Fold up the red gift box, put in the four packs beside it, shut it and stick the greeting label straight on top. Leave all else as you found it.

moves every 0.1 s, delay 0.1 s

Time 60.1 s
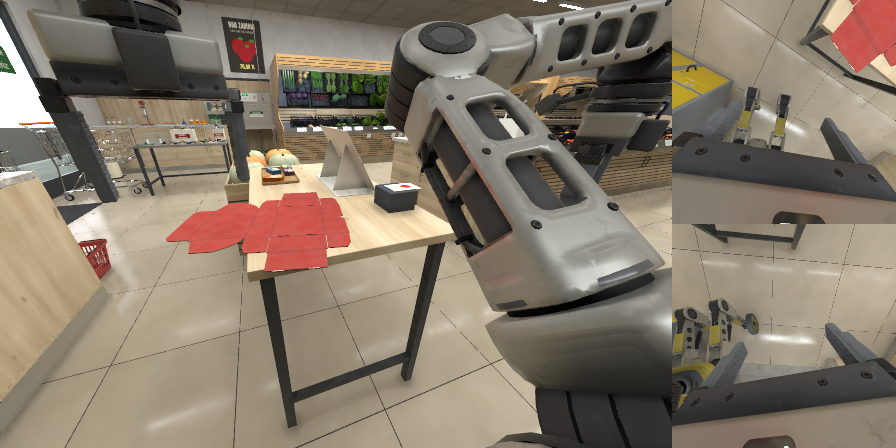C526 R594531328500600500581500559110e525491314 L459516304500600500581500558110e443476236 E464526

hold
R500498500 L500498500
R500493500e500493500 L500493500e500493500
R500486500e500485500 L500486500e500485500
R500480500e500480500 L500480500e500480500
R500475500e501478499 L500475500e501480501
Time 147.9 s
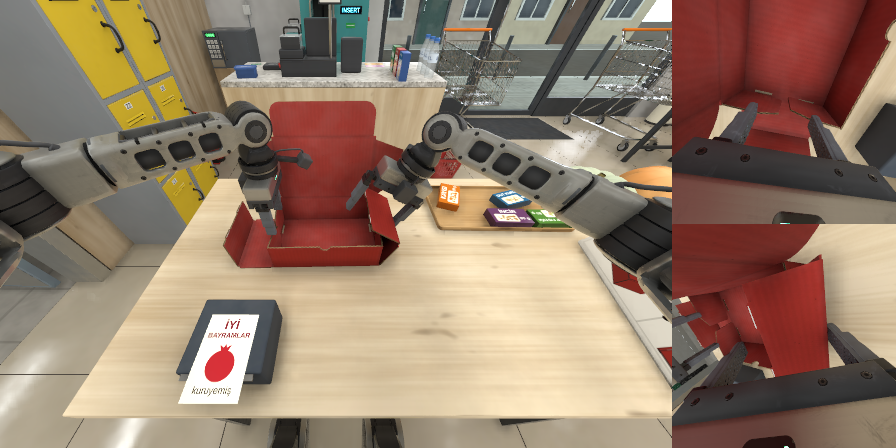C545 R519585341451587500587549501110e594547289 L465588341501600501501501400072e408535294 E500545

R498501501
R499501501500500501465
hold
hold
hold
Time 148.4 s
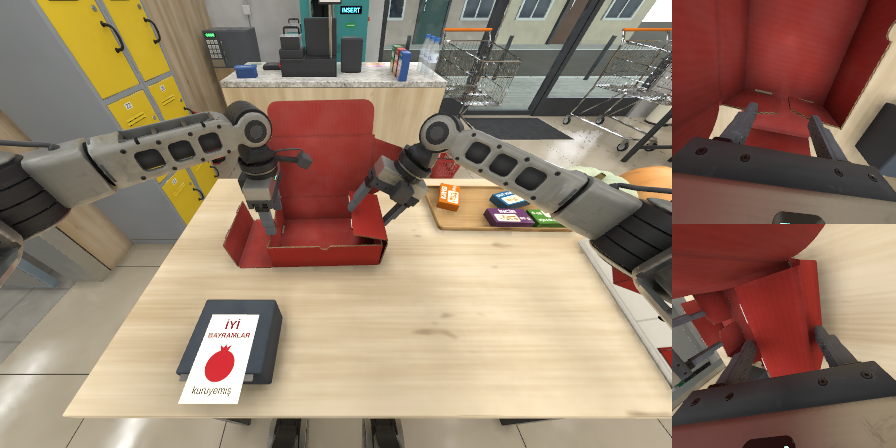C545 R518585341450586499586550501075e594547289 L464588341501600501501501400071e408535294 E500545

R500502501501500499487
R502507503506500494500
R503512506510500489491
R503516507512501487500
R502518508513502486492
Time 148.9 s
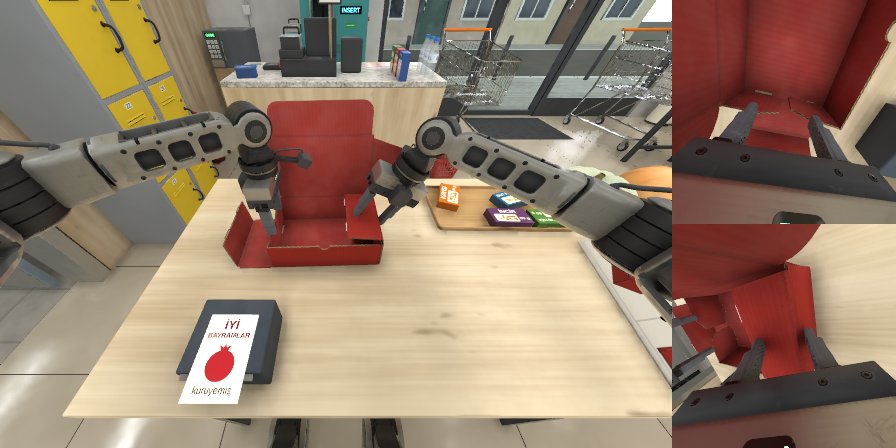C545 R519587342457590506590543504054e594547289 L465588341501600501501501400072e408535294 E500545

R503519508513503486500
R502519508513503487491
R503518508513504487500
R503518509513505487494
R504517509513505487500
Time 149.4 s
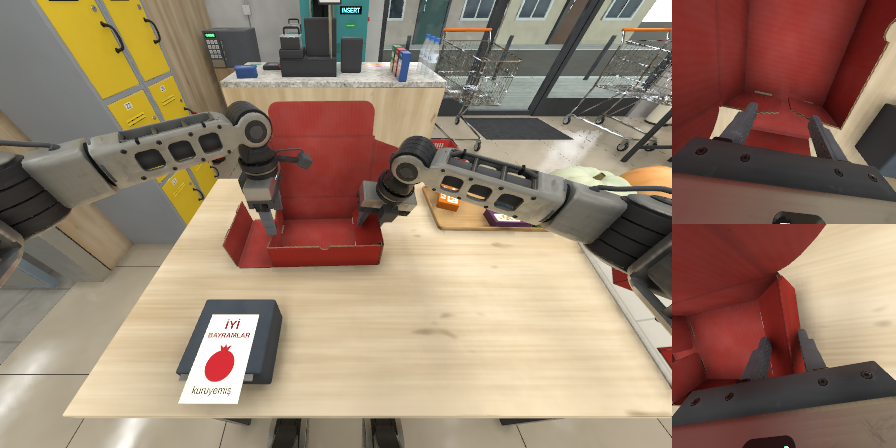C545 R520596345482594530598517507038e591547291 L465588341501600501501501400072e409535295 E500545

R503516508512505488467 L499511498499500501500
R507511505507504492500
R505508503
R505506502
R505505502
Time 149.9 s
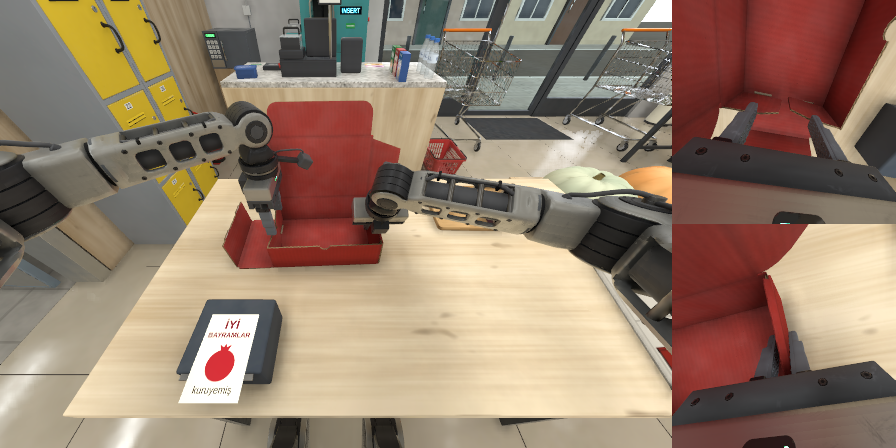C545 R523600348499589546600500502013e588548292 L465588341500600501501501400072e409535295 E500545

hold
R504504502
R504504502
hold
hold
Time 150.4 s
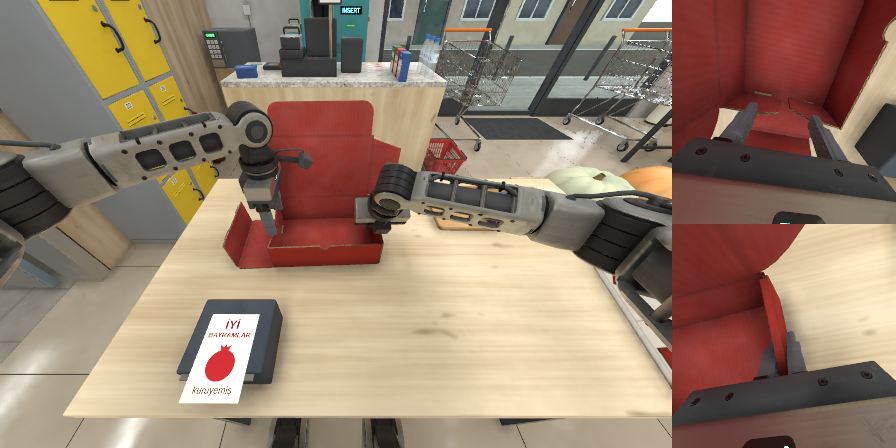C545 R523601348498589546600501503009e589548292 L465588341501600501501501400072e409535295 E500545

hold
R504508502500502500506
R504513502e500500500
R504517502e500503499
R504520501498501499500
